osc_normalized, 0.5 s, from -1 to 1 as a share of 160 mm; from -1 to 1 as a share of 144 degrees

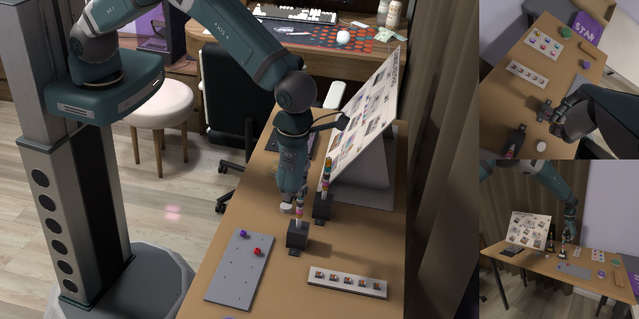R 653 -128 169, 6 60 -80, -7 -80 -60, 4, tips 12 34 123, 22 47 122, 6 58 125. Camera 866 -935 828, -33 74 -58, 91 41 1

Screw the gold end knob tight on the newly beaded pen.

[-0.016, 0.017, 0.000, 0.001, 0.002, -0.369, 1.00, -0.005, -0.079, 0.034, 0.010, 0.037, 0.017, 0.002, 0.046, 0.020]
